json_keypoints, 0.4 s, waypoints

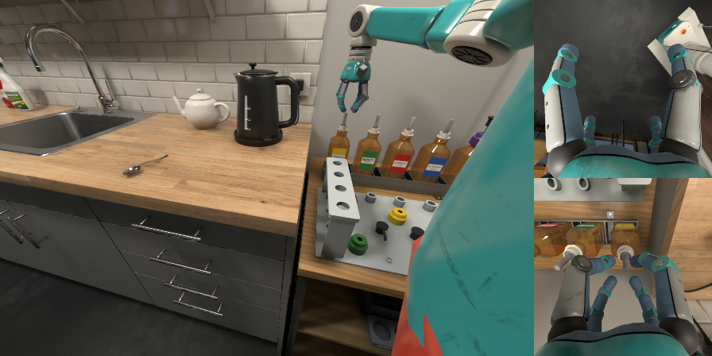R 379 -710 271, -2 1 -100, 96 -27 -2, 30, tips 0 -22 123, 21 0 123, 0 21 123, -21 0 123. L 508 315 290, 0 0 -100, 0 -100 0, 126, tips 0 73 123, 73 0 123, 0 -73 123, -73 0 123. Base. Head -47 33. Camera 138 -65 415, 57 -61 -54, -73 -68 0
{"right": {"points": [381.6, -711.6, 390.7, 355.1, -703.4, 271.3, 403.1, -716.7, 270.1], "thumb": [0.0, -21.9, 123.2], "index": [21.2, 0.0, 123.0], "middle": [0.0, 21.4, 122.6], "ring": [-21.1, 0.0, 122.9]}, "left": {"points": [508.1, 315.4, 410.0, 507.8, 242.3, 290.0, 507.8, 388.4, 290.0], "thumb": [0.0, 72.7, 123.1], "index": [72.8, 0.0, 123.1], "middle": [0.0, -72.8, 123.1], "ring": [-72.8, 0.0, 123.1]}, "base": [0.0, 0.0, 0.000], "head": [-0.821, 0.575]}

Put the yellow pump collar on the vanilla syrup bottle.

{"right": {"points": [310.3, -682.7, 379.9, 273.5, -671.2, 260.8, 342.4, -690.8, 259.1], "thumb": [0.0, -36.2, 123.3], "index": [35.5, 0.0, 123.0], "middle": [0.0, 35.5, 122.7], "ring": [-35.4, 0.0, 123.0]}, "left": {"points": [506.6, 315.1, 410.1, 506.5, 242.0, 290.2, 506.4, 388.1, 290.1]}, "base": [0.9, 0.0, 0.000]}
